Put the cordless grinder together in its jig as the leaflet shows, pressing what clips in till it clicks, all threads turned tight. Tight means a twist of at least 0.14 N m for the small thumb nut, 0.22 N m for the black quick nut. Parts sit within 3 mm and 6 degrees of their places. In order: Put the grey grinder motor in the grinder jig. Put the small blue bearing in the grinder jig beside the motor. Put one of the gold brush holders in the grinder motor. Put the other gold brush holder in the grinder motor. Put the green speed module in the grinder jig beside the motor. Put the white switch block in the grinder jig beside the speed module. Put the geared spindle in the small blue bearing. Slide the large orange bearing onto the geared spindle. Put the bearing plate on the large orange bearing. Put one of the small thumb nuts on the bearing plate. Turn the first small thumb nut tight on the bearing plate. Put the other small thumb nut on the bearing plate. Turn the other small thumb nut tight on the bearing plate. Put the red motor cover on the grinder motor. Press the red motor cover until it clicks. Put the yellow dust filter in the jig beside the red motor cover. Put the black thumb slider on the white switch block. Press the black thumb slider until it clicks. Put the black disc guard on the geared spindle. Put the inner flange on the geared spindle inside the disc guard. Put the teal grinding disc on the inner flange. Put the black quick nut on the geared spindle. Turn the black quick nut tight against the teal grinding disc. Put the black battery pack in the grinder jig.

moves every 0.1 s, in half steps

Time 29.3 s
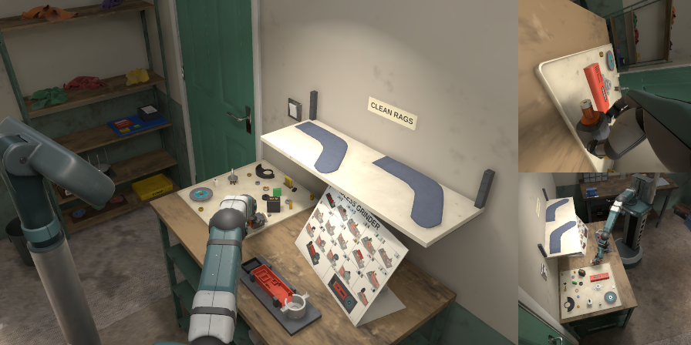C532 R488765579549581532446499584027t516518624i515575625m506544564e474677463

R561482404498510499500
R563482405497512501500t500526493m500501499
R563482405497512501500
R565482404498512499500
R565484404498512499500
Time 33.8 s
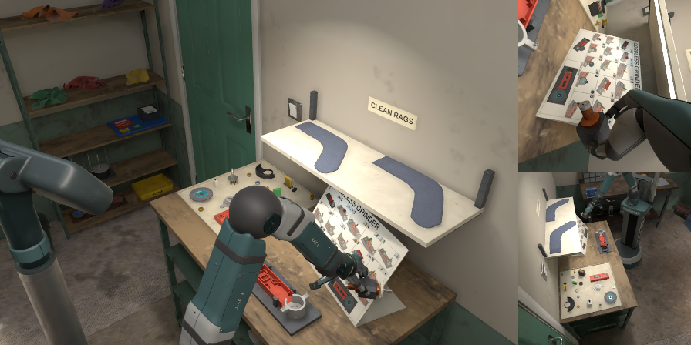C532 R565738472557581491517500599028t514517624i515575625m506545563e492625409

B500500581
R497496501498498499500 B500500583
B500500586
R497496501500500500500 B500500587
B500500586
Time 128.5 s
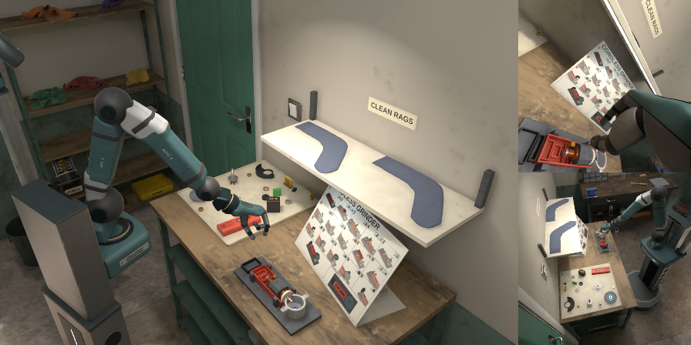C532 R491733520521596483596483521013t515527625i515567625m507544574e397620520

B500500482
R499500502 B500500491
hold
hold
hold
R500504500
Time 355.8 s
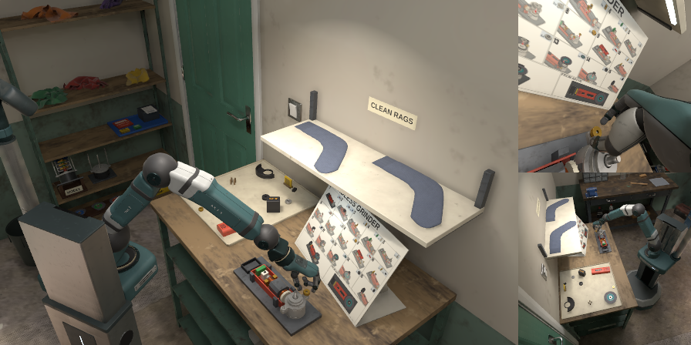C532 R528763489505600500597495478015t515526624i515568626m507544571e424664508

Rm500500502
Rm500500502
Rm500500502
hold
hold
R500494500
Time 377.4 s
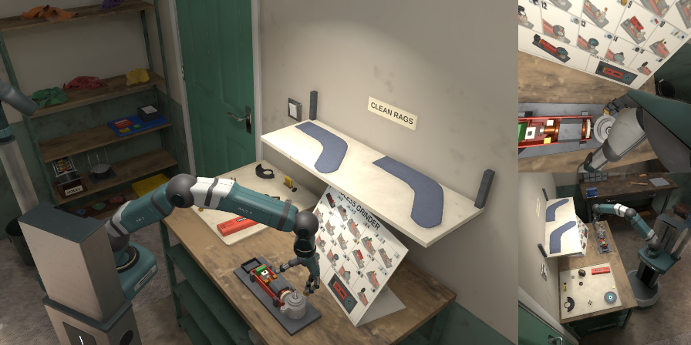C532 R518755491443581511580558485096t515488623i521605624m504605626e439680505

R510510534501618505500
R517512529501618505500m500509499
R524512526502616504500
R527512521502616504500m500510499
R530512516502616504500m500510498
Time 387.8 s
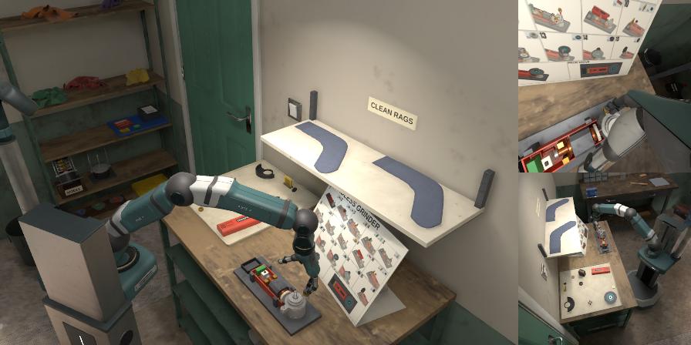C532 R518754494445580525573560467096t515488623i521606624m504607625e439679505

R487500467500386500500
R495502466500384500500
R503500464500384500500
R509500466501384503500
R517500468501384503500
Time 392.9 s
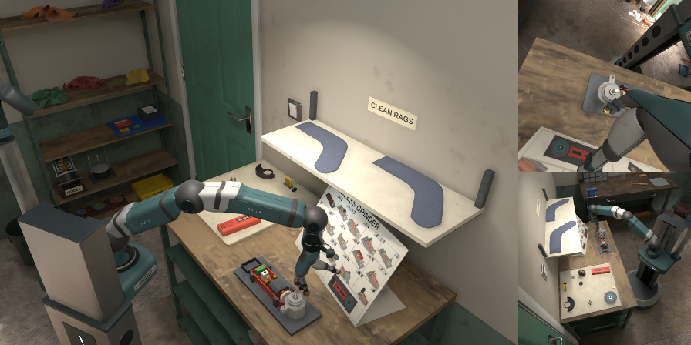C532 R539755489558581506419559492096t515488623i521605625m504608625e445687507

Rm502506500
hold
hold
R507504497m502506500
R505496499500494496500
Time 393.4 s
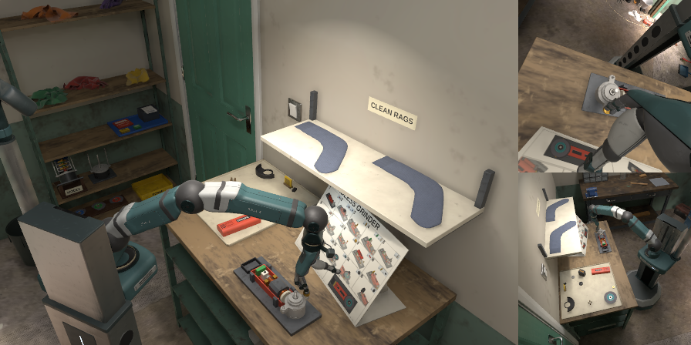C532 R539755489558581506419559492096t515488623i521605625m504609625e445687507

R503494511500458496500m502505500
R495496523500418496500m502503500
R489498530500396496500m501500500
R482500529501390498500
R478500524500390500500m499497500
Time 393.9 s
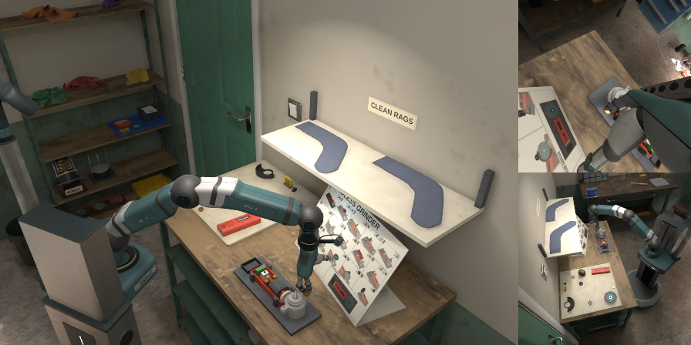C532 R536754497539580546448560440096t515488623i521605625m506611626e442682507

R474500519500390500500m499496500
R470500515500392500500m499496500
R467498508500392500500
R467498501500392500500m499499500
R467500496500392500500
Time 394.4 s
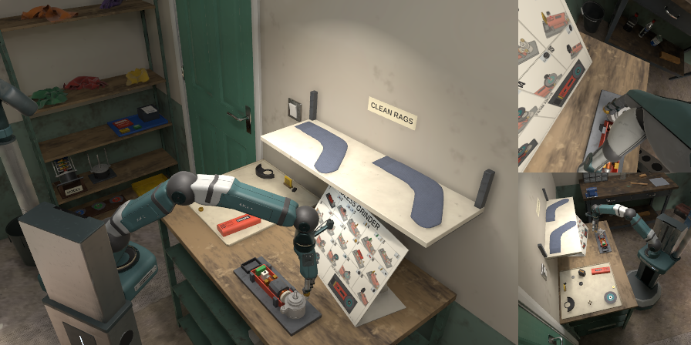C532 R526754500486580558519560422096t515488623i521605625m504607625e439679507

R468502490500392500500
R470500484500392500500
R474500477500392500500
R479500473500392500500
R484500472500392500500
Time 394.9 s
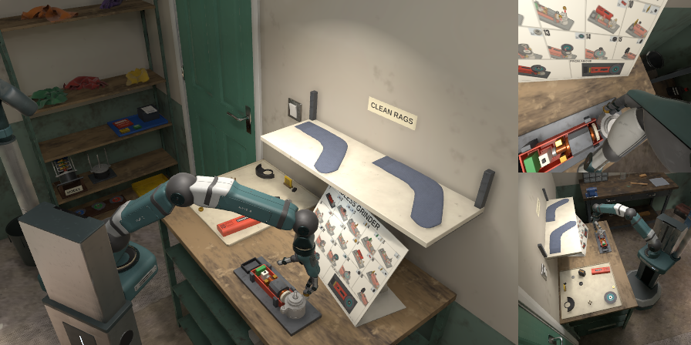C532 R518754493444580522574560470096t515488623i521605625m504607625e439679505

R490500470500392500500
R496500467500392500500
R501502468500398500500
R502506478500434500500
R501512491
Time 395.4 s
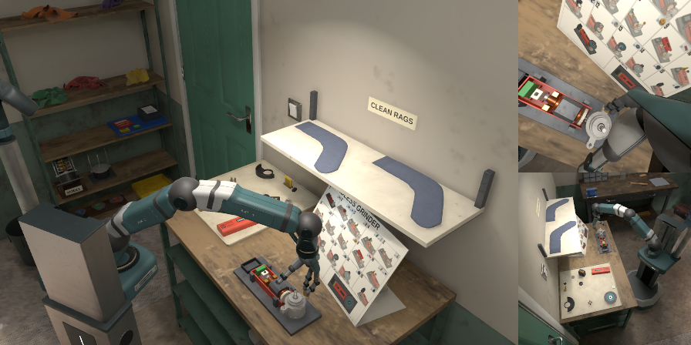C532 R518755485445580477574560530096t515488623i521605625m504607625e441682504

R500514500500496500500
R498514503501506503500
R496512514501542503500
R494512525501584503500
R497512531501606503500m500504500
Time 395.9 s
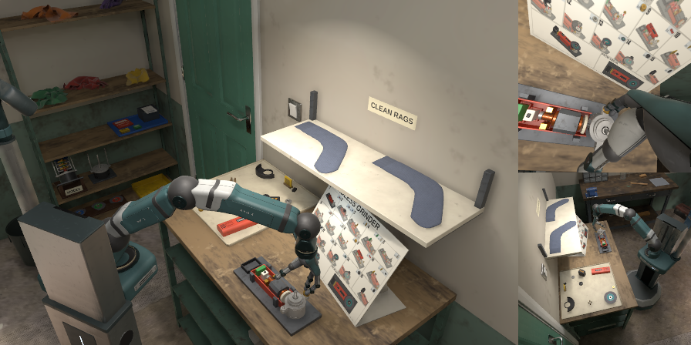C532 R518756489441581498581559501096t515488623i521603625m504603625e440681504

R503514534501610503500i500503499m500505500
R509516531502610504500m500506500
R515518530501610505500i500505498m501507500
R520522529501610505500i500506498m501508500
R524524526501608505500m502509499
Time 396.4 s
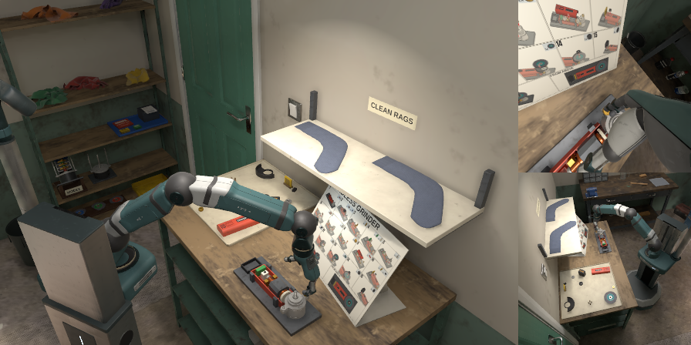C532 R523756497466581548549559436096t515488623i521603625m503602625e439679506

R527524521501608505500i500507497m502511499
R531524514501608505500
R533524508501610505500i501507497m503512499
R534524502501610505500i502508497m503513499
R533524496502610504500i502509497m503514499
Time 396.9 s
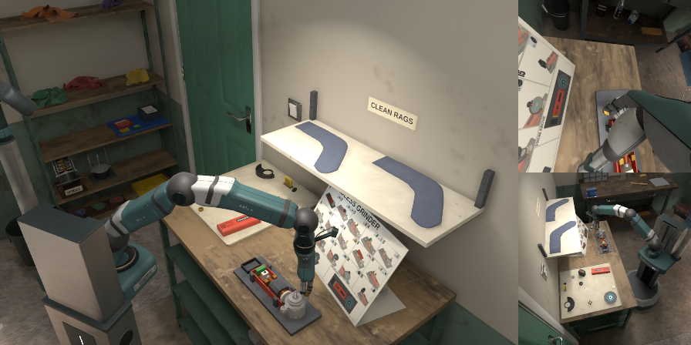C532 R532756498519580557477560424096t515488623i521603625m504603625e440680507

R534524490501610503500i501510496
R531526484499610502500m502514499
R529526480500610500500
R523526474498612499500i500507497m502513499
R518528474499606497500i500503499
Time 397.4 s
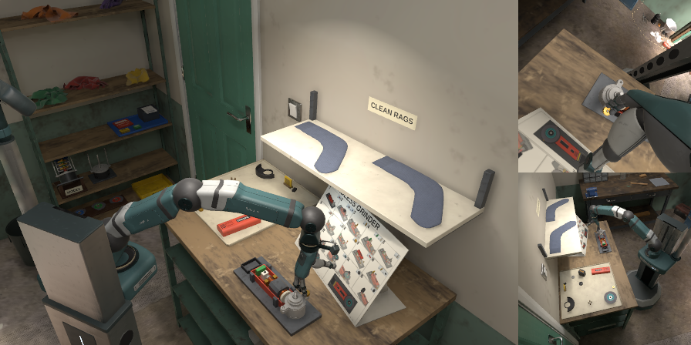C532 R538756491555581519422558476096t515488623i522612621m505605625e443685507

R516526482498570496500i499496502
R514526492499530495500i499494503
R513526498m501514499
Ri500497501
Rm500514499
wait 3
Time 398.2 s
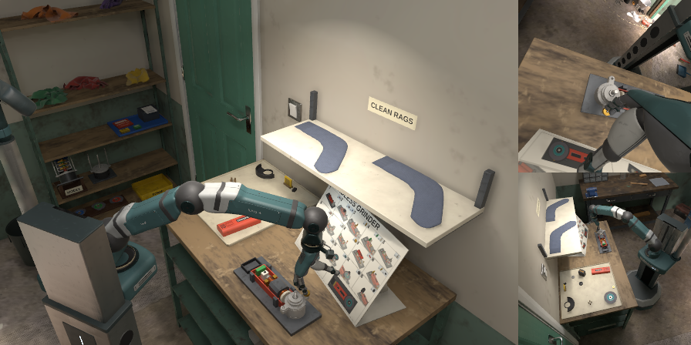C532 R538756489557582506419558493096t515488623i521606624m505605625e445687507

R512512500m500515498
R512498500m499515498
R511490502
R504486500
R500482500m500508498
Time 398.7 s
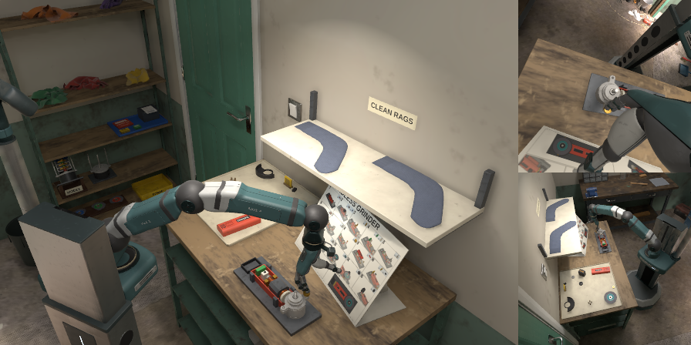C532 R540753489559581506420559493096t515488623i521606624m504619624e444687507

R500480500m500497500
R502488501m500489501
Rm500488501
R500500500m500492501
hold
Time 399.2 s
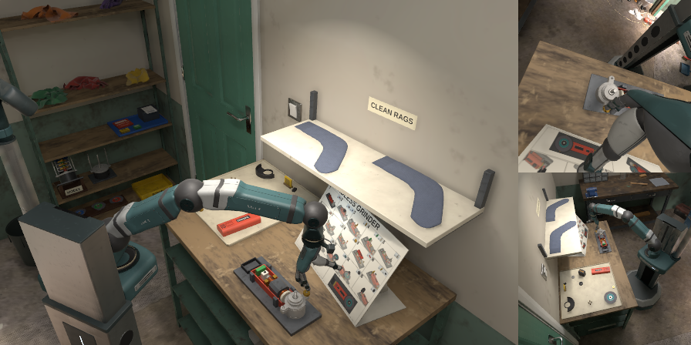C532 R540751489560580506420560493096t515488623i521606624m504607625e444685507

hold
hold
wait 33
R500492500500498500500
R497486501500492500500
R489480498500470500500
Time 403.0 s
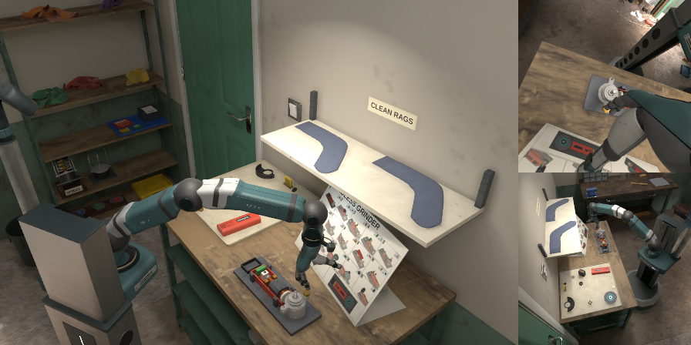C532 R539749489559580508421560489096t515488623i521606624m504606625e443685507

R480478497500446500500
R473484495500424500500
R468494495500412500500
R468500495500406500500
R472500497500404500500
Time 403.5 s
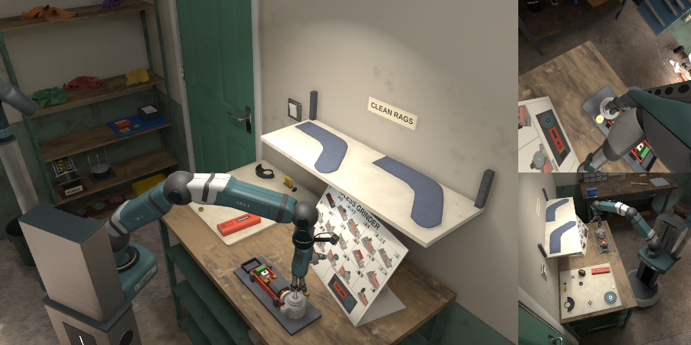C532 R532747489540580545447560440096t515488623i521606624m504606625e437677505

R471498498500404500500
R472500500500404500500
R473498502500404500500
R475500503500404500500
R474500505500404500500
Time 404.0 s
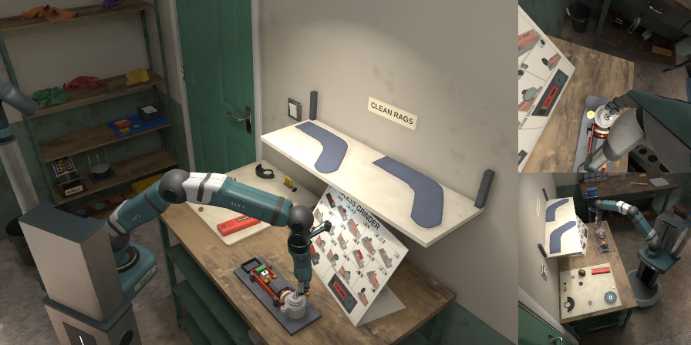C532 R523747490493580560510560421096t515488623i521606624m504606625e435675503

R474500505500404500500
R473500507500404500500
R474500508500404500500
R476498509500404500500
R480498509500404500500
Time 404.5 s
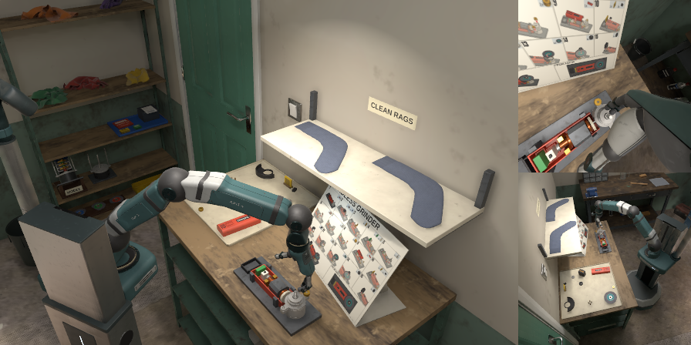C532 R515747491454580538562560449096t515488623i521606624m504606625e434674504

R488500509500402500500
R496500507500402500500
R507500504499404502500
R512500503501404503500
R520500503499404502500
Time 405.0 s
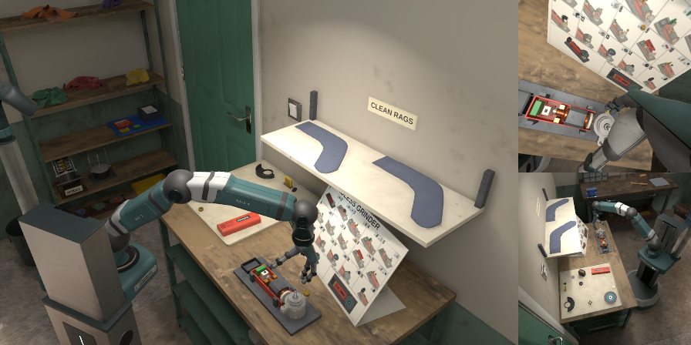C532 R515747491440580490579560514096t515488623i521606624m504606625e437677506

R525500501500404500500
R524500498500404500500
R525500497500404500500
R524500496500404500500
R524500496500404500500
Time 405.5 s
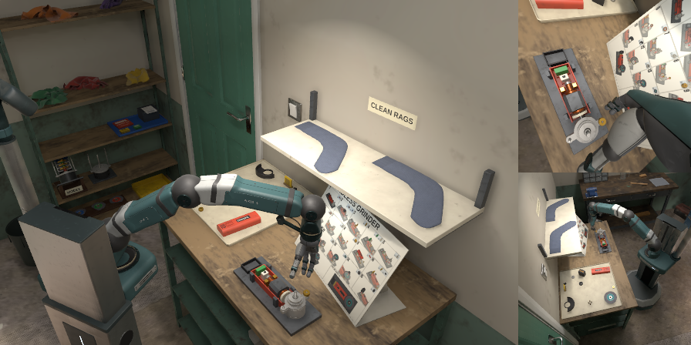C532 R523747489473580446536560571096t515488623i521606624m504606625e442682508

R523500493500404500500
R521500492500404500500
R522500490500404500500
R523498488500404500500
R524500487500404500500
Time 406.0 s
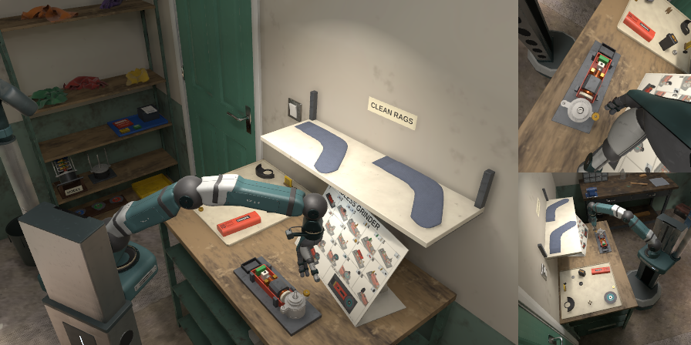C532 R530747486517580442477560577096t515488623i521606624m504606625e443684509

R524500487500404500500
R525504485500406500500
R525508485500414500500
R519522488500436500500
R513534494500460500500
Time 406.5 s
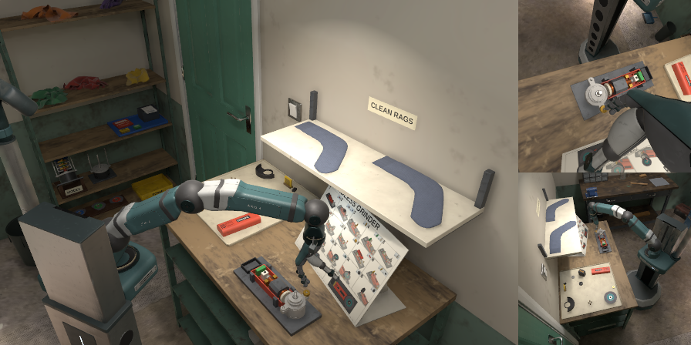C532 R537750484553580472429560538096t515488623i521606624m504606625e444686507

R505532499500480500500
R503520499
R500508500
hold
hold
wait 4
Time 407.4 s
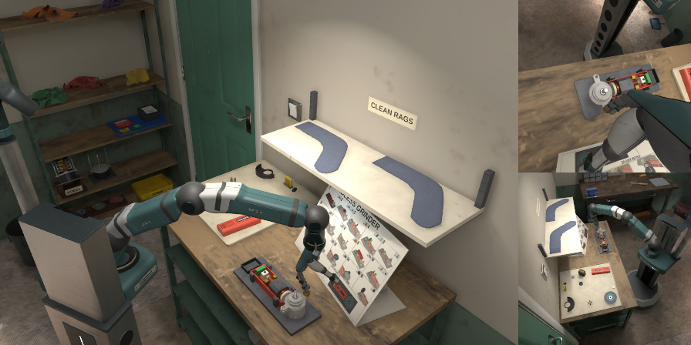C532 R538754484554580475427560534096t515488623i521606624m504606625e445687506

R498508499
R498516499
R498518499
R498512499500508500500
R493510489498548499500
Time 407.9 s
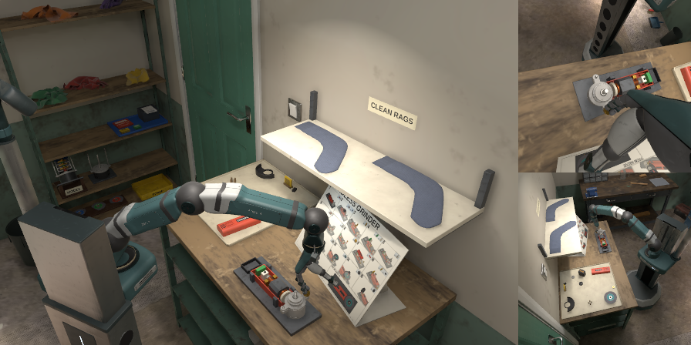C532 R537756483553580472429560537096t515488623i521606624m504604625e445687506

R485510479498590499500
R477508477498614499500m500503500
R471508478498620499500m500504500
R467510485498622499500m501504500
R465510493498622499500
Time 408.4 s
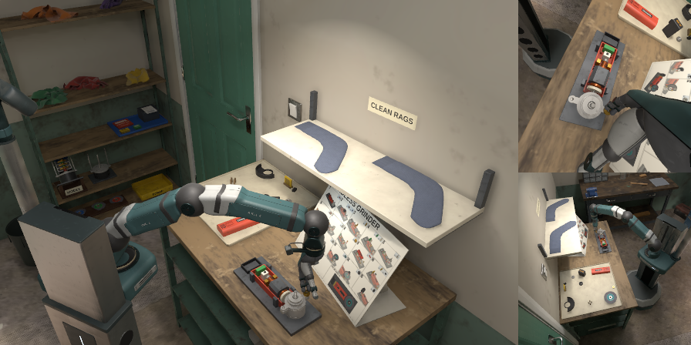C532 R528756479505580440492560580096t515488623i521606624m503606625e445688505

R465510500500622500500
R466510505500620500500m502503501
R468510514500620500500
R471512520500620500500
R476512525501620503500
